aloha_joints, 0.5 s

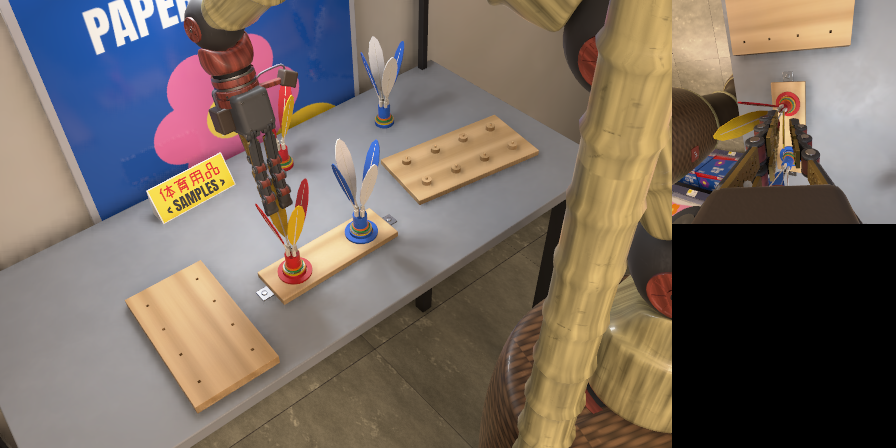R joints -30 29 29 73 5 67 -79, 531 310 155, -29 -7 -95, 92 27 -30, 15. Torso joints 285. Base. Camera -275 441 873, 69 -20 -70, -34 -94 -7
[-0.516, 0.500, 0.500, 1.268, 0.086, 1.162, -1.382, 0.11, 0.285, 0.000, 0.000, 0.000]

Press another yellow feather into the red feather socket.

[-0.517, 0.468, 0.471, 1.264, 0.066, 1.212, -1.364, 0.42, 0.285, 0.000, 0.000, 0.000]
